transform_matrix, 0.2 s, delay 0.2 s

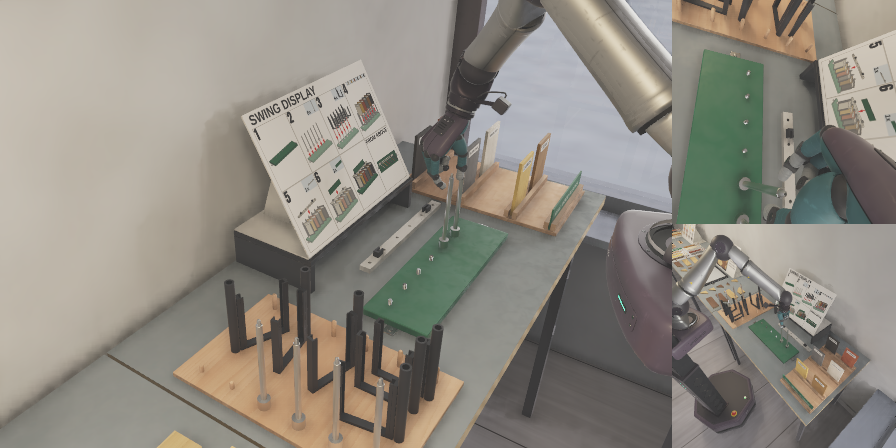R 392 -392 176, -25 -19 -95, 77 56 -31, 14, tips 15 26 125, 16 67 125, 6 43 74, -10 40 66, -21 39 59. Base. Camera 393 773 773, 17 -83 -53, -98 -21 1
matrix: -0.594 0.766 -0.245 0.392 0.804 0.564 -0.188 -0.392 -0.005 -0.309 -0.951 0.176; gripper: 0.014; thumb: 0.015 0.026 0.125; index: 0.016 0.067 0.125; middle: 0.006 0.043 0.074; ring: -0.010 0.040 0.066; little: -0.021 0.039 0.059
base: 0.000 0.000 0.000

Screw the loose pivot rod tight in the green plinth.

matrix: -1.000 -0.008 0.008 0.390 -0.010 0.950 -0.311 -0.392 -0.005 -0.311 -0.950 0.176; gripper: 0.007; thumb: 0.015 0.032 0.125; index: 0.016 0.063 0.125; middle: 0.006 0.043 0.075; ring: -0.010 0.041 0.066
